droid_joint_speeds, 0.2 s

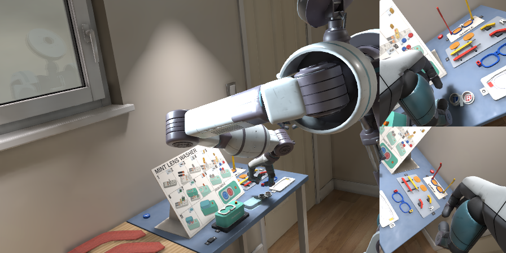R joints 8 44 26 120 66 -87 -19, 505 -473 225, 0 0 -100, 88 48 0, 2, tips 24 42 133, 27 75 135, 9 54 93. L joints 92 12 -117 119 30 -91 121, 474 -128 68, 3 1 -100, -100 -3 -3, 14, tips 24 -33 133, 26 -81 135, 8 -54 93. Torso joints 533. Base. Camera -361 1078 740, 69 -68 -24, -72 -68 -14

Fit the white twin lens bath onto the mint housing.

[0.00, 0.00, 0.00, 0.00, 0.00, 0.00, 0.00, 0.98, 0.000, 0.000, 0.000, 0.000, 0.000, 0.000, 0.000, 0.000, 0.000, 0.00, 0.09, -0.08, 0.04, -0.21, 0.27, -0.23, 0.90, 0.000, -0.002, -0.005, -0.001, 0.015, -0.006, 0.000, 0.000, -0.005, 0.000, 0.000, 0.000, 0.00]
